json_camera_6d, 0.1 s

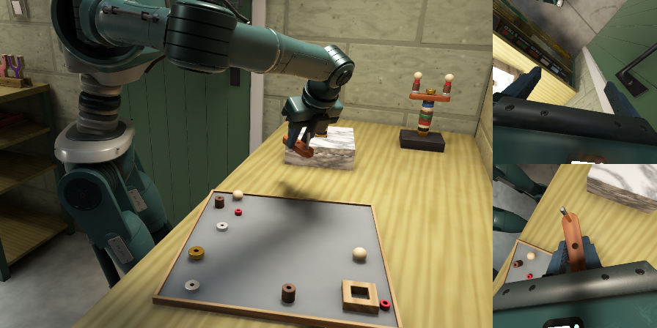R 115 -51 897, -20 61 77, 92 -14 36, 27. L -56 -437 1330, -1 92 40, -12 -40 91, 110. Base. Camera 436, 1 -92 -40
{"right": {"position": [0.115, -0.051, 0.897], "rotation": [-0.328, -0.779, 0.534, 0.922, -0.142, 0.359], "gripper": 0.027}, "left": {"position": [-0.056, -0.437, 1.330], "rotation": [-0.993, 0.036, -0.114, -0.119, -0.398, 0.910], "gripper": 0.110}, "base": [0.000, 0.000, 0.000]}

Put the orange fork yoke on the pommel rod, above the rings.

{"right": {"position": [0.132, -0.091, 0.931], "rotation": [-0.228, -0.792, 0.566, 0.963, -0.095, 0.254], "gripper": 0.000}, "left": {"position": [-0.057, -0.437, 1.330], "rotation": [-0.993, 0.036, -0.114, -0.119, -0.397, 0.910], "gripper": 0.110}, "base": [0.000, 0.000, 0.000]}
